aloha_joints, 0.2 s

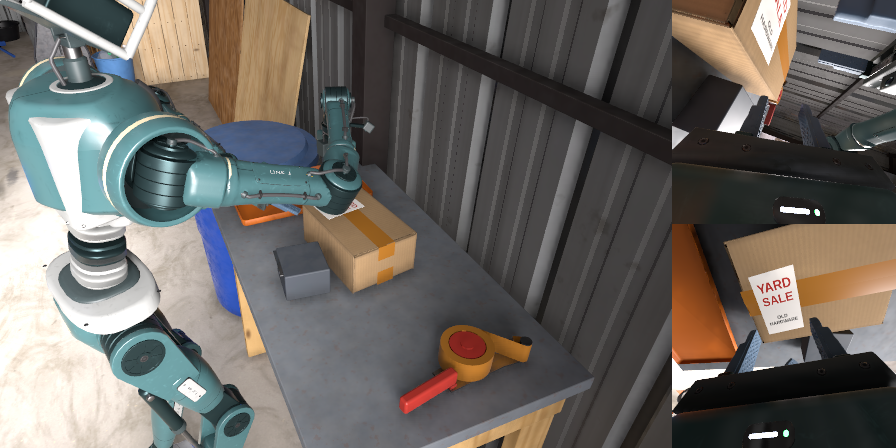R joints 69 19 -63 77 66 -104 -119, 531 -98 983, -1 0 -100, -19 -98 0, 69. L joints 65 34 -105 110 144 18 9, 421 -74 951, 40 -87 -27, 10 -25 96, 44. Torso joints 454. Base. Camera -225 -926 1609, 56 61 -56, 74 -68 -1
[1.134, 0.594, -1.829, 1.919, 2.521, 0.310, 0.165, 0.40, 1.202, 0.330, -1.105, 1.344, 1.150, -1.811, -2.072, 0.63, 0.454, 0.000, 0.000, 0.000]

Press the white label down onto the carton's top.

[1.329, 0.612, -1.941, 2.074, 2.641, 0.415, 0.179, 0.45, 1.363, 0.280, -1.135, 1.160, 1.233, -1.836, -2.161, 0.63, 0.455, 0.000, 0.000, 0.000]
